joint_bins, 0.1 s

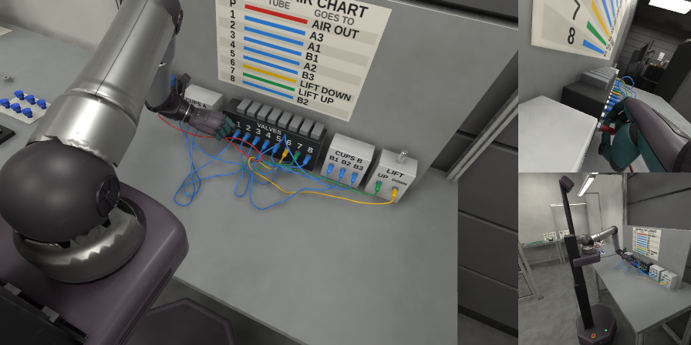R joints -19 80 17 74 96 -81 -3, 591 84 930, 39 -34 -86, 1 -93 37, 0, tips 15 37 104, 18 59 112, 7 45 62, -10 43 55, -22 42 51. Torso joints 882. Base. Camera -39 -272 1584, 61 23 -76, 42 -90 7

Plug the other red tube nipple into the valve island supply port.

128 127 128 130 128 128 129 14 128 126 128 128 130 128 128 128 128 128 128 128 128 128 128 128 128 128 128
